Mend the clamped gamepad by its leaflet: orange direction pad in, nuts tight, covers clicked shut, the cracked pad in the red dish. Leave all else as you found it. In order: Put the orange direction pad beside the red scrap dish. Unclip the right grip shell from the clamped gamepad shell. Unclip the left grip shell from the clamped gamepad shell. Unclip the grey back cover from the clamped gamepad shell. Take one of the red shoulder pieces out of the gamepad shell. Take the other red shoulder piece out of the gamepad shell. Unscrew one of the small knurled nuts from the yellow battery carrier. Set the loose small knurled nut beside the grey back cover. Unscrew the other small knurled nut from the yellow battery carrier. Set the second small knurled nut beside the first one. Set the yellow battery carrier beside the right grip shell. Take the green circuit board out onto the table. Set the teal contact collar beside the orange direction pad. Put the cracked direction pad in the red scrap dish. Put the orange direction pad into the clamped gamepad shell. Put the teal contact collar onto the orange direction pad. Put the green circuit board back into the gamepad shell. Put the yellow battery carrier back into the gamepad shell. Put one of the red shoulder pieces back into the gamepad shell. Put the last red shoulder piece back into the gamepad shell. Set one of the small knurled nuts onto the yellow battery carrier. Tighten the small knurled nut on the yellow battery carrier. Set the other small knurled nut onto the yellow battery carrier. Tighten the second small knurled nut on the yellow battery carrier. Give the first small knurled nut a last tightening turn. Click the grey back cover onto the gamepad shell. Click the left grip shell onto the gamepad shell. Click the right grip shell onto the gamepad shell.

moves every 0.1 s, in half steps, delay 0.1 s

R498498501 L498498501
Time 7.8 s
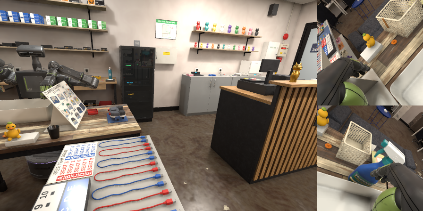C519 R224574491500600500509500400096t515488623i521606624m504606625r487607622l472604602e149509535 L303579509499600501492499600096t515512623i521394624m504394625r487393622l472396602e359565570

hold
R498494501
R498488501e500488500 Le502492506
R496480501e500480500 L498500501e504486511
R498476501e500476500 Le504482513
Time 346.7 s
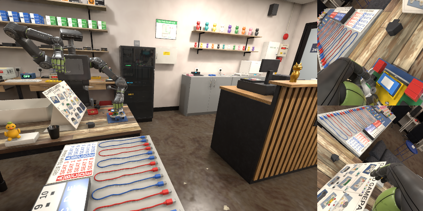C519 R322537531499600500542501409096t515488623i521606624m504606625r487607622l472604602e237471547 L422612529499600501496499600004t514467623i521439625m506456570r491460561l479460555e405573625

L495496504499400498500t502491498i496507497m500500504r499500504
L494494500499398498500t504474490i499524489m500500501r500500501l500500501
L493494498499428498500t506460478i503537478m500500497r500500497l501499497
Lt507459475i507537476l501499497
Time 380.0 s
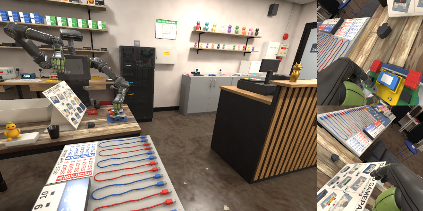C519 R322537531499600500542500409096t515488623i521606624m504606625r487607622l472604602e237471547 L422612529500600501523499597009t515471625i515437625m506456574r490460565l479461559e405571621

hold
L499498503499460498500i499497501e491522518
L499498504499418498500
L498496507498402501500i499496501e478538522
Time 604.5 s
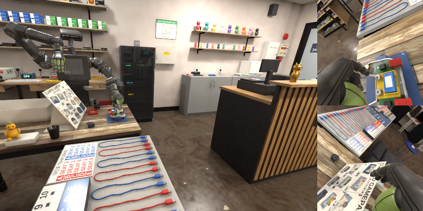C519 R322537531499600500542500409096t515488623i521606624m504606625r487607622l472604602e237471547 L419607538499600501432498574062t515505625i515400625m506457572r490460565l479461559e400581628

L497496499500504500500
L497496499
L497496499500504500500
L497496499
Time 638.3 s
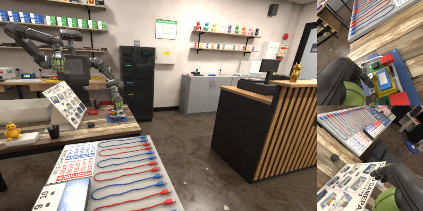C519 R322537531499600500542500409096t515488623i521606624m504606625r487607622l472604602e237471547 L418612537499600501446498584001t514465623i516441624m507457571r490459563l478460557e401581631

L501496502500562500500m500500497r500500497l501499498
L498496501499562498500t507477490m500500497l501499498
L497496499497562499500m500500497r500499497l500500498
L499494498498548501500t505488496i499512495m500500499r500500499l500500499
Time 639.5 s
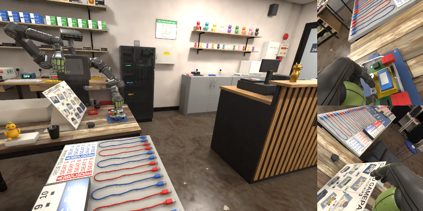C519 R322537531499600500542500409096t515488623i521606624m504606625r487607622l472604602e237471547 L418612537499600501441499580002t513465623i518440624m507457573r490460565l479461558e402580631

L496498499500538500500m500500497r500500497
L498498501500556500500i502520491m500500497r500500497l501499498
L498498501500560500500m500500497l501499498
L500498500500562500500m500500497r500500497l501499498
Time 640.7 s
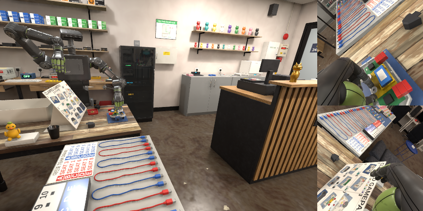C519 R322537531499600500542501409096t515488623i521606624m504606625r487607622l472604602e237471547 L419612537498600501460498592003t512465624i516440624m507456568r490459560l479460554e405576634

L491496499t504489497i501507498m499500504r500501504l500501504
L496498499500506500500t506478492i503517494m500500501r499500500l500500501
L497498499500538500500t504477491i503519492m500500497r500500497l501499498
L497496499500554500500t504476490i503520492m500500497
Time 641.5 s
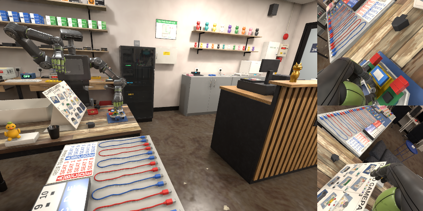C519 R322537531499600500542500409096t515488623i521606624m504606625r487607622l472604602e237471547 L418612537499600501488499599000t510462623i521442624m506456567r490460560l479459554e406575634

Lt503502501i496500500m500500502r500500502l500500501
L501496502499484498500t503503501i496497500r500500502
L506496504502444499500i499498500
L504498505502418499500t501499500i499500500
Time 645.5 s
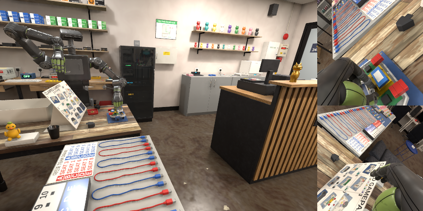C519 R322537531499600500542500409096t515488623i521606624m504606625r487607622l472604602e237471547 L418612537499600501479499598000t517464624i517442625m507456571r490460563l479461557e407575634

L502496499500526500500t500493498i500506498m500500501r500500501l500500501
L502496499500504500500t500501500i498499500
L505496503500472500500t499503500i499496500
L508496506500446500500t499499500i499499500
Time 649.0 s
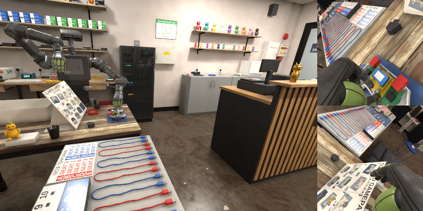C519 R322537531499600500542500409096t515488623i521606624m504606625r487607622l472604602e237471547 L418608537499600501494499600005t520468624i516439625m507456568r490459560l478460554e409572634

L501476491500474500500t497503500i500498500l501501504
L501482485500466500500t496503501i499497501
L504488480500454500500m500500502r500500502l501501503
L507492477499446498500t498501500r500500502
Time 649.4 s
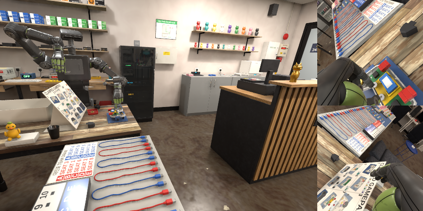C519 R322537531499600500542500409096t515488623i521606624m504606625r487607622l472604602e237471547 L419604534499600501472499596010t516471624i515436625m507456570r490459562l479461558e408571632

L505498477499450498500m500500502r500500502
L504504482500456500500m499500502r500500502l500500501
L502510489500468500500m499500502r500500502
L500516494499480498500m500500502
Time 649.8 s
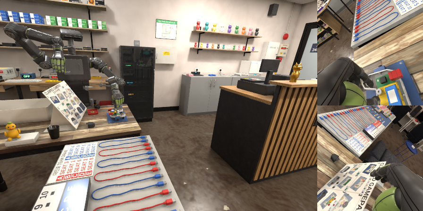C519 R322537531499600500542500409096t515488623i521606624m504606625r487607622l472604602e237471547 L421605530498600501440498580010t515471624i515435626m506457572r490460565l479461559e404574624

L499512498501490497500m500500502
hold
L498496501500500500500
hold
L498498501i500502499
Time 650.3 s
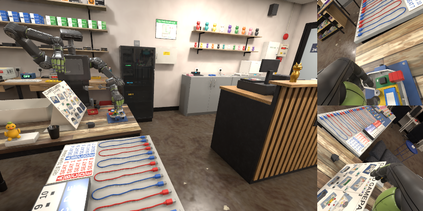C519 R322537531499600500542500409096t515488623i521606624m504606625r487607622l472604602e237471547 L421607529499600501435498576010t515471624i515435626m506457574r490460566l479461560e403575622

L498504501t500499500i500501499
L499510503
L499514503i500499500
L498514501
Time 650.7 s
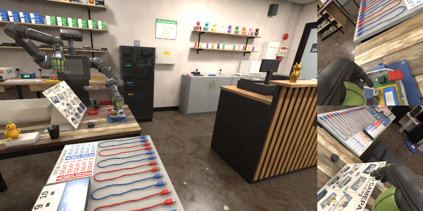C519 R322537531499600500542500409096t515488623i521606624m504606625r487607622l472604602e237471547 L421609529499600502435498576009t515471624i515437625m506457574r490460566l479461560e402576622

L498512501
L498508501
hold
hold
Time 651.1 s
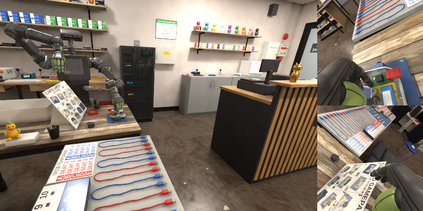C519 R322537531499600500542500409096t515488623i521606624m504606625r487607622l472604602e237471547 L421612529499600501435498576009t515470624i515436625m506457574r490460566l479461560e402577623

hold
L499496503t500497500i500502500
Lt501487497i502511497m500500497r500500498l500500498
L499498503500502500500t500496500i500503500m500499500r499500500l501500500
L499498503500506500500t499500501i499499501m500500501l500500501
L498496501500520500500t501489496i501511496m499500500r500500499l500500499
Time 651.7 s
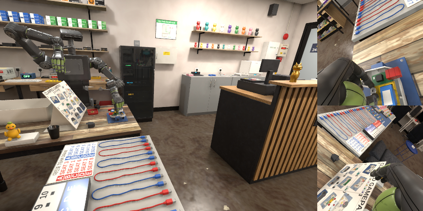C519 R322537531499600500542500409096t515488623i521606624m504606625r487607622l472604602e237471547 L421612529499600501436498577004t515466624i516439625m506456573r490460565l479461559e402577623

L498498501500534500500t503473488i505526488m500500497r500500497l500500497
L498498501500542500500t505462479i508537479m500500497
L498496501500546500500t505463480m501500497r500500497l501499497
L498496501500546500500m500500497r500500497
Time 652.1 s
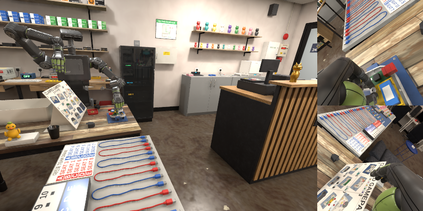C519 R322537531499600500542500409096t515488623i521606624m504606625r487607622l472604602e237471547 L421612529499600502458498591000t516464623i516441624m506456571r490460563l479461557e404575625

L498496501498542501500t503472487i505527487m500500498r500500498
L498496501498526501500t501490497i502510497m500500501r500500501l500501501
L498496501500502500500t500500499i499500500m500500502
L503496503500472500500t500502500i499498500
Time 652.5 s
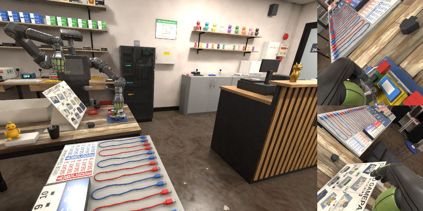C519 R322537531499600500542500409096t515488623i521606624m504606625r487607622l472604602e237471547 L422612529499600501481499598001t516464624i516441625m506456570r490460562l479461556e406572627

L506496504500446500500t500499499i500501499
L501496504500434500500t500499500i500501499
L489498499499436498500t499503501i500502501m500500503r500500504l500500503
L489498498499460498500t500503501i499496501
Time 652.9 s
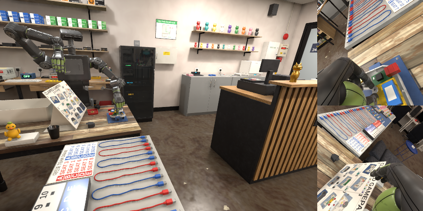C519 R322537531499600500542500409096t515488623i521606624m504606625r487607622l472604602e237471547 L422612530499600501445499583003t515466623i516440624m506456571r490460562l479461557e404575626

L493498498500490500500t502487496i502511496m500500501r500500501l500500501
L498498501502518499500t504472489i505525488m500500497r500500497l501499498
L498498501502536499500t503474490i505524490
L497496499500544500500t502478492i504520492m500500497r500500497l501499497
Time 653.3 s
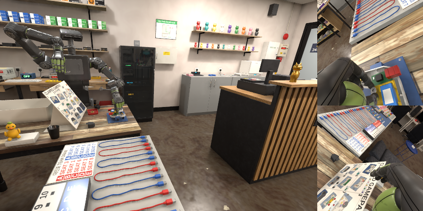C519 R322537531499600500542500409096t515488623i521606624m504606625r487607622l472604602e237471547 L422612530499600502443498582001t515465623i516441624m507456572r490460564l479461558e403576624

L496496499498546501500t502483494i503517494m500500497r500500497
L496496499500546500500t503484494i503515494m500500497l500500498
L496498499500542500500t503488496i501512496
L496498499500526500500t501496499i501504499m500500501r500500501l500500501
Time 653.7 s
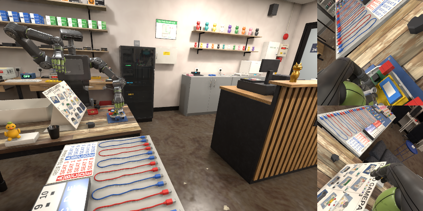C519 R322537531499600500542500409096t515488623i521606624m504606625r487607622l472604602e237471547 L422612529500600501474499596000t514464623i516441625m507456568r490460560l479460555e406573626

Lt500501500i501499500m500500502
Lt500503500i500497500
L496498501
hold
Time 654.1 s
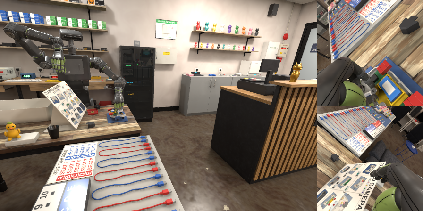C519 R322537531499600500542500409096t515488623i521606624m504606625r487607622l472604602e237471547 L422612529500600501481499598005t513467624i517440625m507456570r490460562l479460556e406572626

hold
L499482503
L497466503500498500500t502496501i498496501m500501504r500500504l500501504
L490460508500496500500t501497501
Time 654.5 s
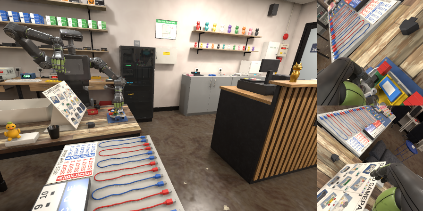C519 R322537531499600500542500409096t515488623i521606624m504606625r487607622l472604602e237471547 L421610529500600501481499598006t514468624i517438625m507456570r490460562l479460556e406572626

L478466516500492500500t501496500
L461472528500488500500t500495500e508496525
L448478539500484500500t500495500
L445484542500484500500
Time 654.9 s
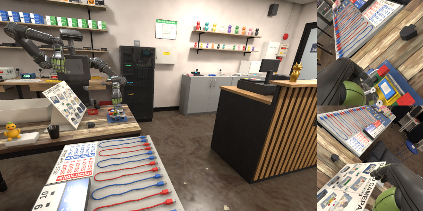C519 R322537531499600500542500409096t515488623i521606624m504606625r487607622l472604602e237471547 L415603534500600501474499597002t515462624i515435626m507457574r490460566l478461560e408571629

L448492541500484500500t500496500
L462506530500488500500t501493498i501509498l501500499
L476516517500494500500t503478490i504524491m500500498r500499498l501500498
L487512506t500499500i500504500m500500501r500500501l501500500
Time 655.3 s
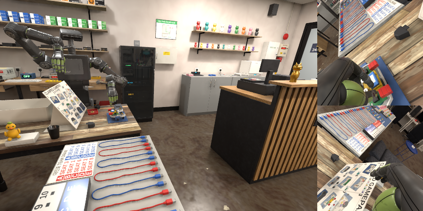C519 R322537531499600500542500409096t515488623i521606624m504606625r487607622l472604602e237471547 L406603541500600501464499593000t515456624i516440625m507457574r490460566l479461559e408573636

Li499499502r500500501l500500501
Li499500502l500500501
Li500504501
L499498503i501506500
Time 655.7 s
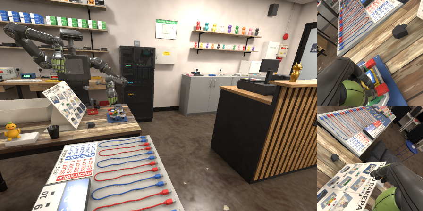C519 R322537531499600500542501409096t515488623i521606624m504606625r487607622l472604602e237471547 L405605541500600501464499593000t515457624i516442626m507457575r490460566l479461560e408574637

L499504503502498499500i501507499
L496510501503498501500t501484494i503518493m500500498r500500498l500500499
L496512501t502477490i504522489m500500497r500500497l501500497
L498512501t501486495i502513495m500500497
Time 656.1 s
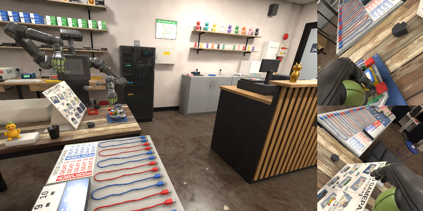C519 R322537531499600500542500409096t515488623i521606624m504606625r487607622l472604602e237471547 L405606541499600502463498593000t515457624i516448626m507457574r490460565l479461559e407574636

L498512501t501496499i501503499m500500497r500500497l501499497
L496510501t501497499i500503499m500500497r500500497l500500497
L496508501i501503499m500500497
L498504501t501497498m500500497r500499498l500499498
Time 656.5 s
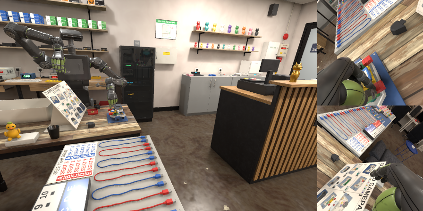C519 R322537531499600500542500409096t515488623i521606624m504606625r487607622l472604602e237471547 L405609541499600502463498593000t514457624i516446626m507457570r490460561l479461555e407575637

Lm500499498l500499499
Ll500499500
L496496501r499499500
L496486501m500500501
L498476501
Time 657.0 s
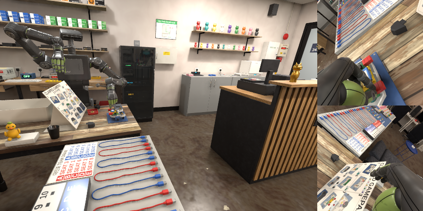C519 R322537531499600500542500409096t515488623i521606624m504606625r487607622l472604602e237471547 L405609541499600502463498593000t515458624i517446626m507456567r490459560l479460554e407575637

L499472503
L499480503
hold
Li500502499
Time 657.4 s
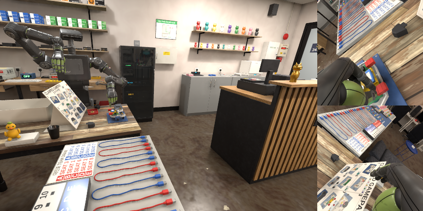C519 R322537531499600500542500409096t515488623i521606624m504606625r487607622l472604602e237471547 L405605541499600502463498593000t515458624i517446626m507456568r490459560l479460555e407574636

hold
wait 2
L496498499i501503499
hold
hold
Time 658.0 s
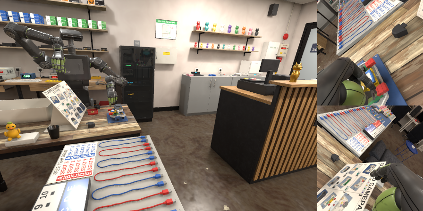C519 R322537531499600500542500409096t515488623i521606624m504606625r487607622l472604602e237471547 L405605541499600502463498593000t515457624i517446626m507456568r490459560l479460555e407574636

L498496501t500497499
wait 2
Lt500499499i499500500
Lt500511502i499487503m499501511r500500501
Lt499528504i500468503m498494534r500500502l500501501
Lt500546502i505457500m499458554r500502503l500500502
Lt501546497i505462496m500444544r500502504l500500502
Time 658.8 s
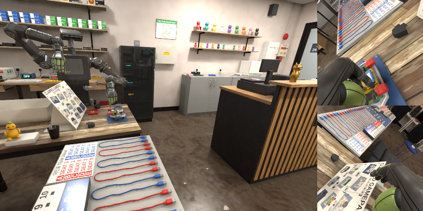C519 R322537531499600500542500409096t515488623i521606624m504606625r487607622l472604602e237471547 L405605541499600502463498593008t514467626i516432629m506458581r490459561l479460555e407574636

Li506478496m500451522l500500502
Li504489497m502476503r500500502
Lm501486500r500499501l500500502
Lt500501500r500499501
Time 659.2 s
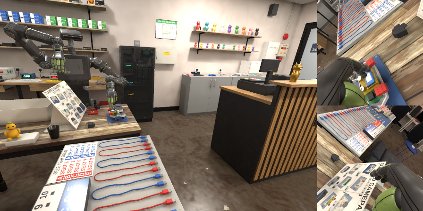C519 R322537531499600500542500409096t515488623i521606624m504606625r487607622l472604602e237471547 L405605541499600502463498593096t515512623i523395625m505402626r490461565l478460557e407574636

hold
Lt500497501i500503501m500501500l501501501
L499500509500492500500t500494502i500505502m500505500
L501502521500478500500t500494501
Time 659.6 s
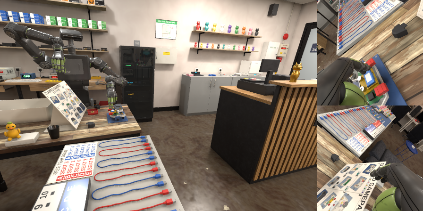C519 R322537531499600500542500409096t515488623i521606624m504606625r487607622l472604602e237471547 L405605541499600502463498593096t515513623i524394624m506394626r490460566l478460559e407574636

L501504535499462498500t500495501i500505501m500504500
L503506547500450500500t500497500i500503500m500504500
L503506554500442500500t500498500i500501499
L503508558500438500500
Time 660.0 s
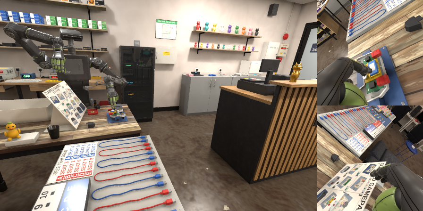C519 R322537531499600500542500409096t515488623i521606624m504606625r487607622l472604602e237471547 L406606548499600502441498580089t515506624i523404627m506400626r490460566l479461559e406576640

L503510558502436499500i500496498
L505510558502436499500i500494498m500499500e484518503
L505508559502436499500t500493501i500495499m500503500r500500499e484518503
L503510560501436502500t499500500i501496498m500500499r500500501e482522502
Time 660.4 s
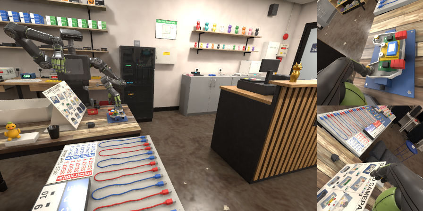C519 R322537531499600500542500409096t515488623i521606624m504606625r487607622l472604602e237471547 L407608560498600501411498545086t515504624i523405627m506402626r490460566l479461559e403581643

L501508552501444502500t500501500e487514500
L499506540503454501500i501498499e535460499
L499506534502460499500i500497498m500499500e572410495
L505508540502458499500i500496498e571396493
